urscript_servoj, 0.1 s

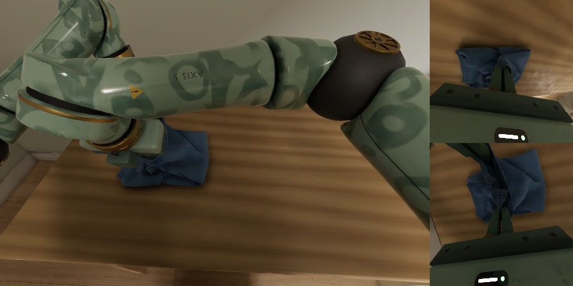R joints 114 -14 -88 93 -143 115 67, 439 156 899, 37 5 -93, 3 -100 -4, 5. L joints 86 37 -50 95 140 -134 -75, 555 172 900, -7 -31 -95, 3 -95 31, 4. Torso joints 173. Base. Head 3 50. Camera 222 4 1200, 64 3 -77, 5 -100 0
servoj([1.9927, -0.2444, -1.5309, 1.6148, -2.4877, 2.0052, 1.1616]) # right
rq_move(244) # right
servoj([1.4995, 0.6430, -0.8730, 1.6596, 2.4353, -2.3462, -1.3053]) # left
rq_move(246) # left
set_torso([0.173])
set_base([0.000, 0.000, 0.0000])
set_head([0.0510, 0.8719])

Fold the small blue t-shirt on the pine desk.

servoj([1.9506, -0.2892, -1.6044, 1.5722, -2.4897, 1.9117, 1.2315]) # right
rq_move(248) # right
servoj([1.3640, 0.6619, -0.7821, 1.6684, 2.3545, -2.3308, -1.3945]) # left
rq_move(252) # left
set_head([0.0480, 0.8698])
